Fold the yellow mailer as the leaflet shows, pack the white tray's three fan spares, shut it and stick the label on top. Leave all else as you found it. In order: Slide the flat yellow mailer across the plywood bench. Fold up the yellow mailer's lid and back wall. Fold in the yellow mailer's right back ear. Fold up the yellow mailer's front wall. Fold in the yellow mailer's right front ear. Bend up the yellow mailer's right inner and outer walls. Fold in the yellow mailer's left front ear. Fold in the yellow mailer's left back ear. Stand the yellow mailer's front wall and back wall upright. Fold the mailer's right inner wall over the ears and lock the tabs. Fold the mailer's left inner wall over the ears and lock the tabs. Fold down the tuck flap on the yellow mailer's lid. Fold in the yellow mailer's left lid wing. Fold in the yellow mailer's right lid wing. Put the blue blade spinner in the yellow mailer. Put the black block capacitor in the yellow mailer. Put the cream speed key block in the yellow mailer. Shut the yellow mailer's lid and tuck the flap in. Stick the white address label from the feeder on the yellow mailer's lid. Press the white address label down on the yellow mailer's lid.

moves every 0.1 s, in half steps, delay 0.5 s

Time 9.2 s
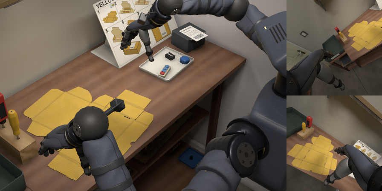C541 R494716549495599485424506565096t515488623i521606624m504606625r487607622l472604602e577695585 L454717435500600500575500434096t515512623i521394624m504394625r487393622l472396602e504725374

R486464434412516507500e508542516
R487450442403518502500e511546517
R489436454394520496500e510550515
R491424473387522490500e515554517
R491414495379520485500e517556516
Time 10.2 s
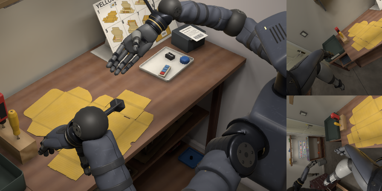C541 R484696517466495406437575519096t515488623i521606624m504606625r487607622l472604602e580715592 L454717435500600500575500434096t515512623i521394624m504394625r487393622l472396602e504725375

R473484604368502466500
R468510609370502465500
R465538608373502466500
R466566605377502466500
R469590597381506464500e505540491
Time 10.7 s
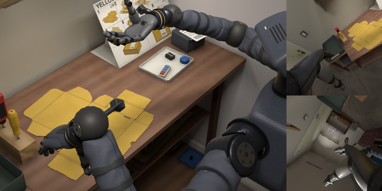C541 R480673536443424468455561435096t515488623i521606624m504606625r487607622l472604602e584728595 L454717435500600500575500434096t515512623i521394624m504394625r487393622l472396602e504725374

R476610587383508465500e505532493
R483624575389512467500e505530493
R491634560396514468500e505532491
R501638544405518468500e505530491
R511636528414520468500e505528491
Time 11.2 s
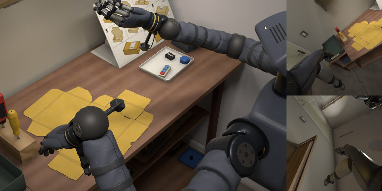C541 R470683567422459548460474412096t515488623i521606624m504606625r487607622l472604602e585740593 L454717435500600500575500434096t515512623i521394624m504394625r487393622l472396602e504725375

R519628515421520469500e505524491
R523618507428520470500e505522493
R528606498438520472500e504518494
R530594492448520474500e504518494
R530580488456518477500e504514494
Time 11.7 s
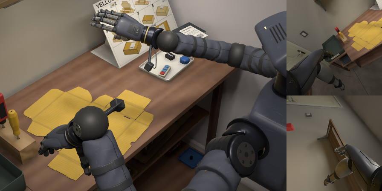C541 R468721584430540559436428472096t515488623i521606624m504606625r487607622l472604602e587748591 L454717435500600500575500434096t515512623i521394624m504394625r487393622l472396602e504725375

R527566487464516480500e502512495
R523552489472512484500e503508496
R518538491480510487500
R513524494487506491500
hold
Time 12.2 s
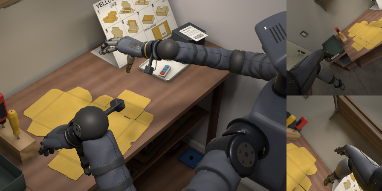C541 R476752584454583532420446525096t515488623i521606624m504606625r487607622l472604602e588754589 L454717435500600500575500434096t515512623i521394624m504394625r487393622l472396602e504725375

R502502499
R500500500500500500500
hold
hold
hold
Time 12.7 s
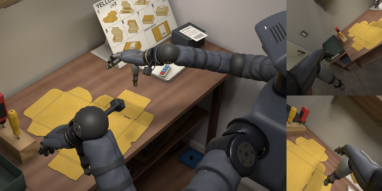C541 R481763580467593517418462542096t515488623i521606624m504606625r487607622l472604602e589757588 L454717435500600500575500434096t515512623i521394624m504394625r487393622l472396602e504725374

L498502501
L496506500503502501500
L492514502
L486520502503504501500
L482526504504506500500e501520502
L478532506507508501500e504528500
L477538511508508503500e506530499
L474546515508508503500e504534503
L472550520509510505500e503538505
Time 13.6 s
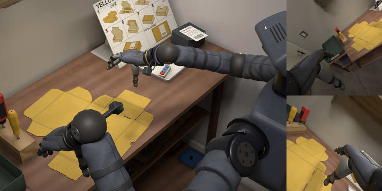C541 R481763580467593517418463542096t515488623i521606624m504606625r487607622l472604602e589757587 L453719436500600501575501434096t515512623i521394624m504394625r487393622l472396602e505726374

L471554527511512504500e502540508
L473560535512514506500e498544514
L474560543512516506500e495546518
L476560552512518507500e493546521
L478558560512518507500e490544525
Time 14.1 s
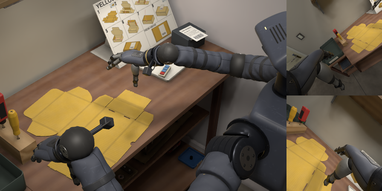C541 R481763580467593517418462542096t515488623i521606624m504606625r487607622l472604602e589758588 L447729439499600508569507428096t515512623i521394624m504394625r487393622l472396602e506733374

L484556568512518507500e489542528
L488552572511518508500e486540531
L492548575511518510500e485538534
L495540578511518510500e485534534
L499536576510516511500e485530534
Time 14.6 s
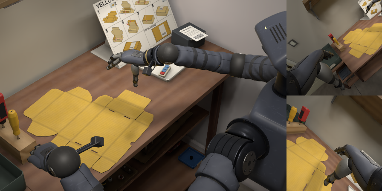C541 R481763580467593517418462542096t515488623i521606624m504606625r487607622l472604602e589757587 L439745450496598519558518420096t515512623i521394624m504394625r487393622l472396602e505744378

L503530570507514510500e486526531
L504522563506514508500e487520528
L506516555506512508500e490514525
L506512544505510506500e493512519
L506510530504508505500e495510513
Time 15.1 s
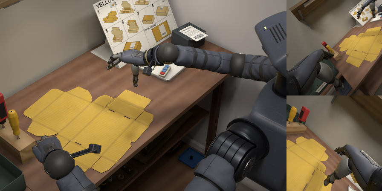C541 R481763580467593517418462542096t515488623i521606624m504606625r487607622l472604602e589757587 L437757471492595529542530414096t515512623i521394624m504394625r487393622l472396602e501753387

L502506519
hold
hold
hold
R491518518t500506501i500494501m500493500r500493500l500495503 L489518532t500497501i500501500m500501500r500502500l500501501
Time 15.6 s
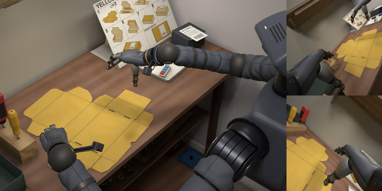C541 R481763580467593517418462542096t515488623i521606624m504606625r487607622l472604602e589757587 L437762486489593535529536412096t515512623i521394624m504394625r487393622l472396602e497758394

R479538539t500512501i500488501m500488500r500488500l500491505 L474538566t500490503i500505502m500503501
R473552551t500512501i500486501m500488500r500488500l501491504 L468548585t500494502i500503501m500503500
R473552549t500512500i500489500m500488500r500488500l501490504 L468546585501500502500t500502499i500499500m500501500
R477548544t500505500i500499500m500498500r500494500l500494502 L470544581
R476544543t500511500i500496500m500497500r500494500l500495502 L470544577t500504499
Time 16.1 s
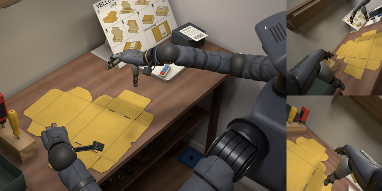C541 R481763580466593517418462542096t515488623i521605624m504606625r487606622l472604602e589757587 L437763488489593535528537412096t515512623i521394624m504394625r487393622l472396602e497759395

R475546545t500504500i500497500m500497500r500497500l500496501e491498495 L469544579
R476548547t500503500m500495500r500496500 L468546580
R476546547i500497500m500495500 L470546581
R475546545t500513499i500494500m500497500 L469546579
R475546545t500501500i500498500m500498500 L469544579
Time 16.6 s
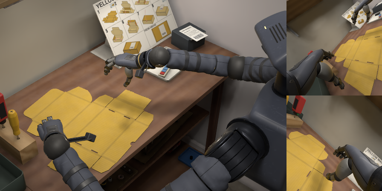C541 R474776593467593517417463542071t515504624i521590626m504591625r488589622l472590609e589759586 L429775509489593536528537412096t515510623i521396625m504396626r487395622l472397603e490765413

R478542542t500497500 L471542574
R486526527 L482526546
Rt500497500 L494510514
R502498499
hold
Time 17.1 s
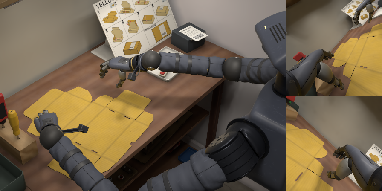C541 R468789605467593517417463542054t515515624i521583626m504585625r488585622l473587609e585759584 L421788531489593536528537412096t515511624i521395625m504396626r487395622l472397603e487768436

hold
hold
hold
R500500500 L500498500
hold
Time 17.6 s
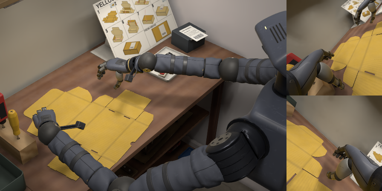C541 R465794610467593517418462542060t515509624i521584626m504585625r488585622l472587609e581758582 L418792539488593536528538412096t515511624i521395625m504396626r487395622l472397603e486766448

hold
hold
hold
Re497518484 L500500500
Re493530472
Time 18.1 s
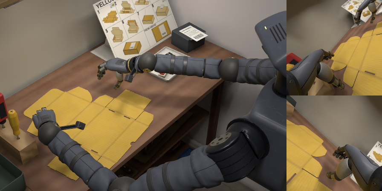C541 R465794610467593517418463542060t515509624i521584626m504585625r488585622l473587609e581758582 L418792539488593536528538412096t515511624i521395625m504396626r487395622l472397603e486766447

Re491532469
Re489530468
R500500500e488526466
Re487524464
Re486522462
Re484518463
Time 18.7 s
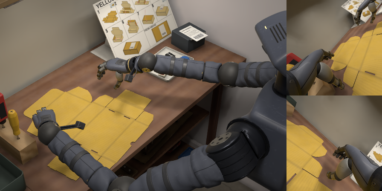C541 R465794610467593517417463542060t515509624i521584626m504585625r488585622l472587609e581761579 L418792539488593536528538412096t515511624i521395625m504396626r487395622l472397603e486766448

hold
hold
hold
R494526501496500491500 L498528505489500496500
R487550500491500482500e467460505 L495554507481500493500
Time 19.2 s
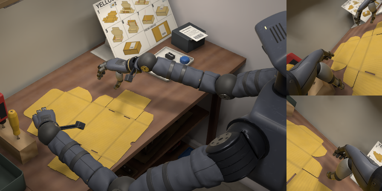C541 R465794610467593517417463542060t515509624i521584626m504585625r488585622l472587609e578768569 L418792539488593536528538412096t515511624i521395625m504396626r487395622l472397603e486766448

R487548500492500484500e470460508 L495552507484500494500
R495532503496502491500e486476507 L495536504490500498500
R499522498e493490503 L501522502
R502516499e497496504 L502516499
R502510499 L499510498500500500500
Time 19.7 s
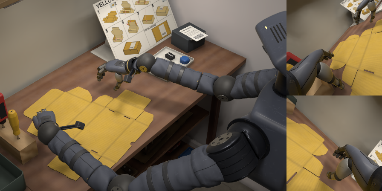C541 R464798610471594515416467543060t515509624i521584626m504585625r488585622l472587609e575768567 L418796539490595531529533410096t515511624i521395625m504396626r487395622l472397603e486766449

hold
hold
R501506502
hold
hold
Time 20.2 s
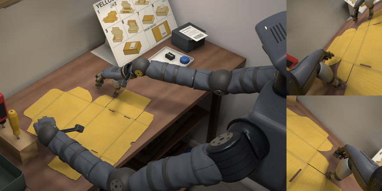C541 R463805610476596512414473545060t515509624i521584626m504585625r488585622l472587609e571762568 L417804540492596525529527408096t515511624i521395625m504396626r487395622l472397603e486764454

R519506493500498500500 L518502509500498500500
R540508487500496500500 L534504515500494500500
R565506493 L542504513500482500500
R580506501t500496500 L541504511499470498500
R587506505t499495500 L543504510500466500500t503499500
R586506507t499494500 L545502511500468500500
R586506507 L556502515502480499500t504500500
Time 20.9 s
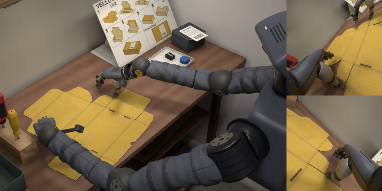C541 R464805609477596512414474544058t515511624i521584626m504585625r488585622l472587609e573764569 L418805540492596525530527408096t515511623i521395625m504396626r487395622l472397603e486765454

R586506507t498493500 L570502520
R586506507 L575502522500498500500
R586506507t498493500 L578504524
R588508507 L578504524
R585508506t499494500 L576502523
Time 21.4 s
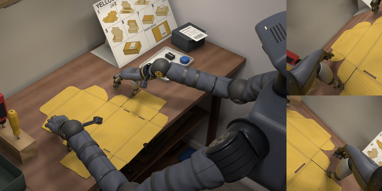C541 R484805609476596512414473543057t516512624i521584626m504585625r488585622l472587609e593777573 L429805543486597522550526418096t513510623i521395625m504396626r487395622l472397603e492774448

R569508505t499494500 L563502521t503499500
R552502506499500498500 L548498517t504499500
R530480517491500500500t501494500e528484522 L522480509
R513458527481502502500 L504460505500502500500
R505460529472502507500t502500500 L514466502497508499500
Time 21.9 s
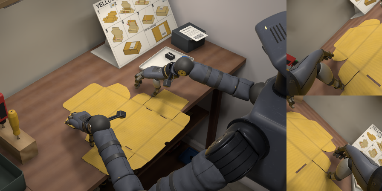C541 R506805610476596512414473543059t515510624i521584626m504585625r488585622l472587609e614783576 L448805548485597522553526420096t514511623i521395625m504396626r487395622l472397603e500782447

R506482522466502508500t501504500 L539486503495516498500t499500501
R508496516461502508500 L557502503493518499500t498500501
R509498514461504508500t501504500 L560506504493518499500
R509500514461504508500t500502500 L560506504495520498500t499500500
R508500512463502507500 L558506501494520496500
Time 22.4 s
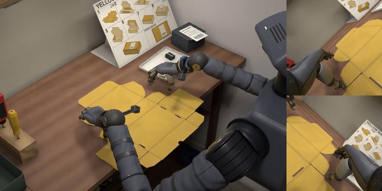C541 R517801614476597506414476545065t514504624i521584626m504584625r488585622l472587609e625781580 L458800552486597522553526419096t517510623i521395625m504396626r487395622l472397603e502784449

R505500511463502507500 L558506501494520496500
R505498511461502508500 L558506501494520496500
R507498510461504508500 L555504500493520499500
R508498507463504507500 L555504498493520499500
R506498508463502507500 L552502497492520497500
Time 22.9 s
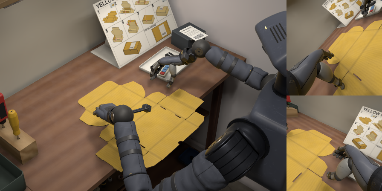C541 R519799617469591474417487554060t515509624i521584626m504584625r488585622l472587609e624779583 L472800553490598518540521411096t516510624i521395625m504396626r487395622l472397603e502784448

R506496508461502508500 L550502498494520496500
R506496508461502508500 L547502500495520498500
R505496506463502507500 L546502498495520498500
R505494506463504507500 L544498499492520497500
R505494506462504505500 L541498498492520497500
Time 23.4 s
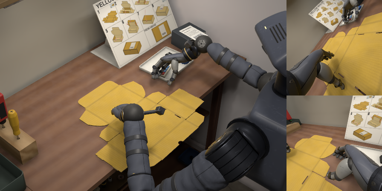C541 R520798618462575445419501558060t515509624i521584626m504584625r488585622l472587609e621778584 L487801552494599514523515404096t515511624i521395625m504396626r487395622l472397603e503784448

R505494506461502506500 L539498499492520497500
R505494506466502508500 L535500499495518498500
R504496505478502506500 L521500499497510499500
hold
hold
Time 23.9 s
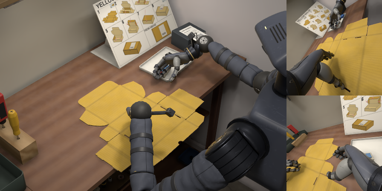C541 R522795620456545423419518556060t515509624i521584626m504584625r488585622l472587609e615776585 L501801551499600507503507400096t515511624i521395625m504396626r487395622l472397603e502783450

hold
hold
hold
hold
R501498497
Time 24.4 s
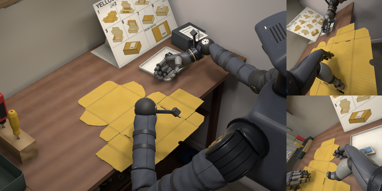C541 R523793621453526416419525553060t515509624i521584626m504584625r488585622l472587609e613775585 L507801551500600504493504400096t515511624i521395625m504396626r487395622l472397603e502783451

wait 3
L504524498
L505544497
L506538495508500507500
L506516495517502516500
L507506492521502521500
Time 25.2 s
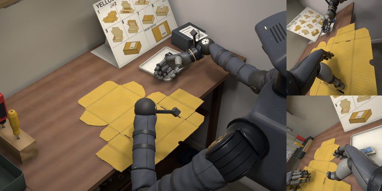C541 R523793620453527416419525553060t515509624i521584626m504584625r488585622l472587609e613775585 L507801551500600504493504400096t515511624i521395625m504396626r487395622l472397603e502783451

L505508493522500523500t500499500
R498502501499500498500 L505508493520500524500
L504508494519500522500t500497501i500501500
L504508494519500522500t500492502i500504501m500502500
R495500494 L504508494519500522500t500490503i500504501m500503500
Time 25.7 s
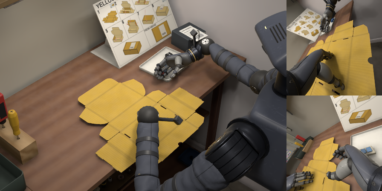C541 R523793620453527416419525553060t515509624i521584626m504584625r488585622l472587609e613775585 L508807551495599510492510401096t515512623i521395625m504396625r487395622l472397603e505786446

R469502464495502504500 L501508497513500514500t500493502i500502501m500502500
R443508432492502506500 Lt501496501i500499500
R430510416487504506500 Lt501497501
R434508419487504506500 L496506502498500501500t501498501m500500501
R460506448 L498506505487496502500i500499500
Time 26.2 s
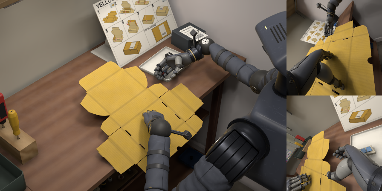C541 R523793620453527416419526553060t515509624i521584626m504584625r488585622l472587609e613775585 L509807550475593528488526404096t515511623i521397625m504395625r487395622l472397603e511790437

R487504482 L497504508475494503500t500499500
R500504500 L494502510472500507500
R503504501 L491502509473508509500
R502500499501500502500 L489504505475514512500
R501500497 L487508506476518514500t500502500i500497499m500497500
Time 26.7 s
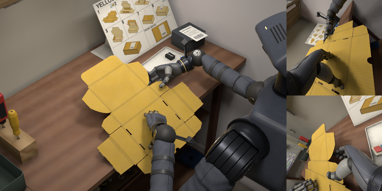C541 R509794604450518415419526553060t515509624i521584626m504584625r488585622l472587609e609783575 L509807549469589532487530405096t515510624i521398625m504396625r487395622l472397603e513791435

L483512506480522514500i500497499
R502502499i501497500 L481516507485526514500i500497499m500496499
Ri501496500 L481522507489528514500i501496499
R502502499i501495500 L481528507494528512500
Ri501494500 L483538502504524509500i503498499m500501500
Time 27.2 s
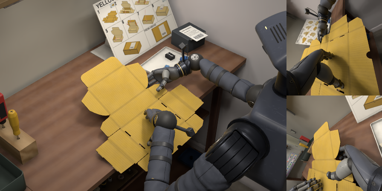C541 R508795601450517415419526553061t515509624i521586626m504584625r488585622l472587609e609784574 L508806550463592515482509402096t515509624i521398626m504398626r487395622l472397603e508788446

R505498496501500502500 L487544500513516505500
R522482481511500513500i502494500 L490540498507508501500i504502501
R539470466520500524500
R544472457525500528500 Lt505495502i505501501
R543484459526500530500 L483534497497502499500t506494502i505502501
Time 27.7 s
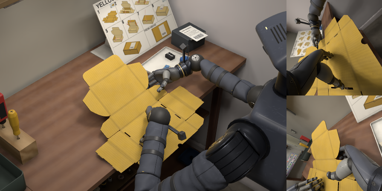C541 R509795601450517415419526553062t515509624i520587625m504584625r488585622l472587609e610785573 L505806552456588520458500409096t515511623i518394624m504394625r487395622l472397603e501783446

R543498459526498530500i500495500 Lt508494502i505503501
R543508459526498530500i500495500 Lt509493503i505504501
R543518459525498528500 Lt510493503i505505502
R540526463522500527500 Lt511492503
R524520477513500518500 Lt511492503i504506502
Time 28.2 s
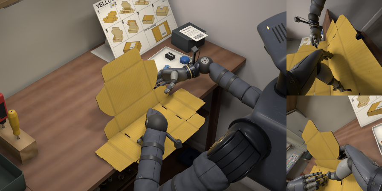C541 R517790594447520418417508556061t515509624i521585625m504584625r488585622l472587609e619791567 L505808553456585530451505413096t510514622i519394624m504395625r487395622l472397603e501783442

R508510494 L490532498t512491503i504507502
Lt512491503i503508502
Ri499499500m500499500 Lt513490503
R495504504498500496500t500504500i499498500r500499500l500496500 Lt513490503i503509503
R490502516494504483500t500505500i499499500m500500499r500500499 L489532496492502488500t514489503i503510503
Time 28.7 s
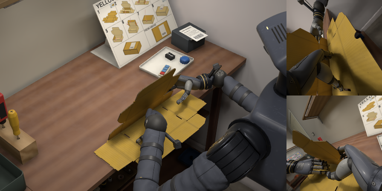C541 R528792583441524423420473553060t515509624i522583625m504585625r488585622l472587609e630798552 L504808553455584530451505413096t511513622i521393624m504395625r487395622l472397603e501783442

R483502530490506469500t500505500m500500499r500500499l500496500 L488530499489502481500t514488504i502512504
R482502537489508463500t500499500m500499500r500499500l500501500 L487530500485502478500t515488504i503514504
R484502536491508462500t501508499i500494499m500497500r500498501l499500500 L488530499485504478500t515487504i502516504
R491504536498506463500t501522497i500487499m500493500r500496501 L488530499485504478500t515487504i502516504
R498506537506504462500t503535491i500480497m500490499r500495500l500499500 L490530498484502477500t514486504i502517504
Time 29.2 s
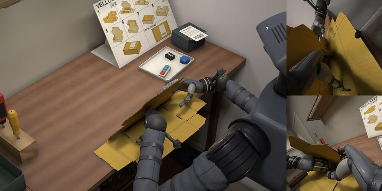C541 R530793582440524424421469552058t515510624i521582625m504585625r487586622l473586610e630799550 L504808553455584530451505413096t512513622i522393623m504395625r487395622l472397603e500783442

R500510533510504462500t502528491i499483497r500495499l500498500 L489532496484502477500t513485504
R500510527513504463500t499482503i500507501m500499501r500496500l500497500 L492532497485502478500t512485504i501516504
R501510520517506465500l500497500 L492532497485502478500t511484504
R502514519519508466500i500516503 L494532496485502478500t510484504
R507520519519510466500i499512501m500494499r500498500 L494532496485502478500t509484504i500514503
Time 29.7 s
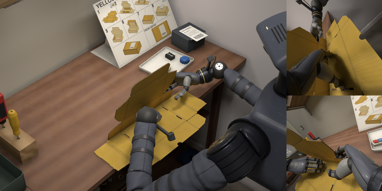C541 R527794590445536425419498559043t516522624i521578625m504582625r487584622l472583609e632794562 L503808553470593522449503414096t515514622i522394624m504395625r487395622l472397603e496779447

R509518518518510464500i498510500m500490498 L495532498486502480500t508485504
R506508508515502462500i498509500m500487498 L496532497491502486500t507485504m500501501
R502492499513496463500i498507500m500486497r500498500 L498532496495500494500t505485503
R499484485517492467500i498507500m500484497 Lt504485503i499511502
R499482470523492473500m500483496 Lt503485503i498510502m499501501
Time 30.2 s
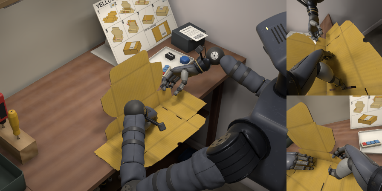C541 R528795597457562434424515564045t515519624i522573625m504585627r487580622l472580609e633787574 L502808554487599511447502415096t519512623i522397625m504395625r487395622l472397603e494775453

R496486455530494483500i498506500m501482496r500501500 L500534496t502485503
R489492445533494491500i498505500m501482495 Lt501485504m498501501
R476500445535492494500m502483495 Lt501484504
R463510451536494492500m502484496 Lt500484503i498509501m499501501
R453522458535496490500i499504500m502489497
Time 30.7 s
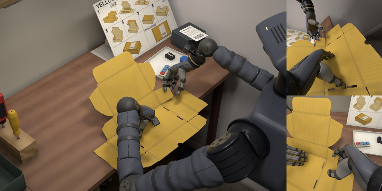C541 R530795598478582447431526567050t515516624i522578625m503585627r487577622l472580609e628780582 L502808554496600505446502416096t520511624i523401626m505395625r487395622l472397603e493774455

R445532464533496491500m501495499 Lt500484503
R440540478528496489500i499500500m500501501 Lt500484504i499509502m500501501
R447540488522498490500i500498500m500505502 Lt499484504
R485512487504498500500i499495500m500508503 Lt499484504
R528478484486498513500i499492500m501511503
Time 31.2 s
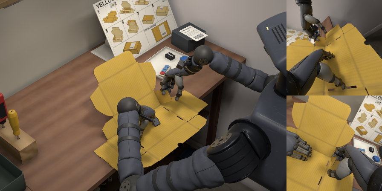C541 R527793587488596475430510570044t515516624i520580625m504570623r487578622l472580609e622779582 L503808554496600506446503416096t518511624i521402626m503396625r487395622l472397603e493774455

R553458490484494521500i499490500m501514504 Lt498484503i500508501
R559456498492492526500i499490500m501514503 Li500507501m500501501
R556466506501488526500m501510502 Lt498484503
R554480507510488524500 Lt497484503
R550504474518490518500i501501500m500499500 L496534497494500496500
